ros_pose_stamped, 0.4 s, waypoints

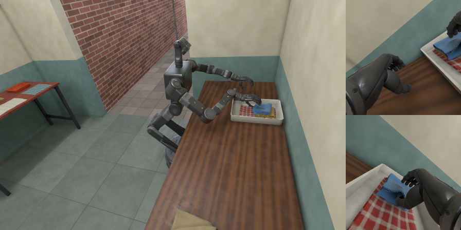R 635 10 78, 60 4 -80, 80 0 60, 50, tips 15 14 124, 21 79 125, 4 80 125, -13 80 122, -28 82 110. L 572 230 113, 50 -5 -87, -87 0 -50, 59, tips 15 -10 125, 21 -84 126, 4 -84 126, -13 -84 122, -27 -86 109. Base. Camera 499 -1392 986, -32 75 -58, 94 30 -13
right_pose: {position: {x: 0.6353, y: 0.0097, z: 0.0776}, orientation: {x: 0.669, y: 0.674, z: 0.235, w: 0.209}}
right_gripper: {position: 0.0503}
right_thumb: {thumb_x: 0.0151, thumb_y: 0.0141, thumb_z: 0.1238}
right_index: {index_x: 0.0211, index_y: 0.0792, index_z: 0.1252}
right_middle: {middle_x: 0.0035, middle_y: 0.0796, middle_z: 0.1250}
right_ring: {ring_x: -0.0127, ring_y: 0.0802, ring_z: 0.1218}
right_little: {little_x: -0.0276, little_y: 0.0824, little_z: 0.1096}
left_pose: {position: {x: 0.5720, y: 0.2303, z: 0.1126}, orientation: {x: -0.677, y: 0.689, z: -0.200, w: 0.165}}
left_gripper: {position: 0.0587}
left_thumb: {thumb_x: 0.0148, thumb_y: -0.0102, thumb_z: 0.1246}
left_index: {index_x: 0.0210, index_y: -0.0838, index_z: 0.1258}
left_middle: {middle_x: 0.0041, middle_y: -0.0841, middle_z: 0.1256}
left_ring: {ring_x: -0.0126, ring_y: -0.0842, ring_z: 0.1217}
left_little: {little_x: -0.0274, little_y: -0.0863, little_z: 0.1095}
base: {forward: 0.0000, left: 0.0000, turn_left: 0.000}

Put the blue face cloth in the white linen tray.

right_pose: {position: {x: 0.6249, y: 0.0028, z: 0.0826}, orientation: {x: 0.670, y: 0.675, z: 0.231, w: 0.206}}
right_gripper: {position: 0.0561}
right_thumb: {thumb_x: 0.0149, thumb_y: 0.0102, thumb_z: 0.1239}
right_index: {index_x: 0.0209, index_y: 0.0831, index_z: 0.1252}
right_middle: {middle_x: 0.0037, middle_y: 0.0840, middle_z: 0.1250}
right_ring: {ring_x: -0.0127, ring_y: 0.0833, ring_z: 0.1218}
right_little: {little_x: -0.0276, little_y: 0.0864, little_z: 0.1096}
left_pose: {position: {x: 0.5721, y: 0.2303, z: 0.1126}, orientation: {x: -0.677, y: 0.689, z: -0.200, w: 0.165}}
left_gripper: {position: 0.0589}
left_thumb: {thumb_x: 0.0149, thumb_y: -0.0100, thumb_z: 0.1246}
left_index: {index_x: 0.0210, index_y: -0.0839, index_z: 0.1258}
left_middle: {middle_x: 0.0041, middle_y: -0.0843, middle_z: 0.1257}
left_ring: {ring_x: -0.0126, ring_y: -0.0844, ring_z: 0.1218}
